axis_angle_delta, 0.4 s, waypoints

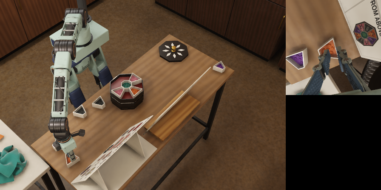R 493 -497 77, -1 2 -100, 98 -19 -1, 20. Base. Camera 1229 -830 1479, -41 47 -78, 75 66 1

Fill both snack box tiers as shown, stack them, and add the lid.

position: 0.3 -0.1 -0.6; rotation: -0.69 -0.50 0.53 0.4
base: 0.0 0.0 0.0
